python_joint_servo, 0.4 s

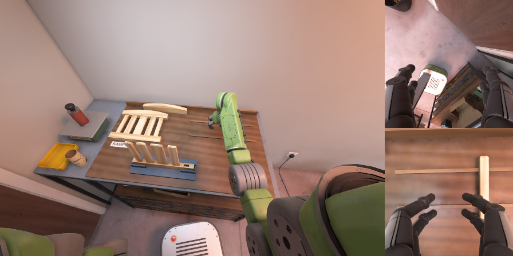R joints 3 -5 71 42 140 112 -115, 606 -242 108, 28 -8 -96, -27 -96 0, 52, tips 19 -34 147, 18 34 146, -18 34 146, -18 -34 146. L joints 97 -5 82 37 116 153 -138, 26 645 160, 0 0 -100, 92 39 -1, 126, tips 18 74 147, 18 -74 147, -18 -74 147, -18 74 147. Torso joints 783. Base. Camera 107 -10 744, 62 -10 -78, -15 -99 0
right.servo_j([0.058, -0.089, 1.244, 0.739, 2.443, 1.954, -2.009])
right.gripper.move(0.052)
right.move_thumb(0.019, -0.034, 0.147)
right.move_index(0.018, 0.034, 0.146)
right.move_middle(-0.018, 0.034, 0.146)
right.move_ring(-0.018, -0.034, 0.146)
left.servo_j([1.692, -0.082, 1.429, 0.650, 2.020, 2.665, -2.414])
left.gripper.move(0.126)
left.move_thumb(0.018, 0.074, 0.147)
left.move_index(0.018, -0.074, 0.147)
left.move_middle(-0.018, -0.074, 0.147)
left.move_ring(-0.018, 0.074, 0.147)
torso.move(0.783)
base.move(0.000, 0.000, 0.000)

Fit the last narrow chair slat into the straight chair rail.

right.servo_j([0.254, 0.167, 1.123, 0.468, 2.441, 2.072, -2.259])
left.servo_j([1.692, -0.080, 1.426, 0.650, 2.020, 2.663, -2.413])
